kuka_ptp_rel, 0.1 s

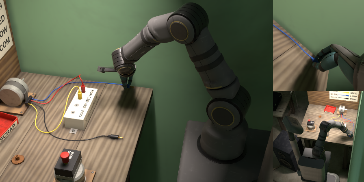R joints 17 26 -8 113 124 -37 -65, 418 -262 39, 5 -2 -100, -5 -100 1, 9, tips 13 30 104, 18 51 105, 3 52 105. Torso joints 514. Base. Camera 133 909 960, 16 -77 -62, -98 -20 0

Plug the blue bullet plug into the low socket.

PTP_REL {A1 -2.39, A2 -2.46, A3 0.11, A4 1.07, A5 -1.77, A6 0.23, A7 5.75}
GRIP(0.0)
